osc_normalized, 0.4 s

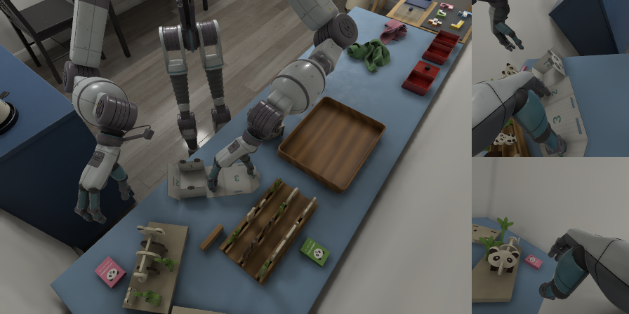R 729 -322 943, 35 -6 -93, 72 -63 31, 70, tips 21 13 153, 30 103 154, 6 103 155. L 652 30 820, 24 1 -97, -16 99 -3, 116, tips 23 10 151, 29 -121 156, 6 -130 154. Base. Camera 1099 -62 1631, -54 13 -83, 23 97 0

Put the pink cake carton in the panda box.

[0.414, -0.291, -0.104, 0.041, 0.296, -0.203, -0.17, 0.000, 0.000, 0.000, 0.000, 0.000, 0.000, 0.000, 0.000, 0.000, 0.000, 0.000, 0.000, 0.000, 0.000, 0.000, -0.90, 0.006, 0.001, -0.002, 0.003, 0.000, -0.003, 0.000, 0.000, 0.000, 0.000, 0.000, 0.000]
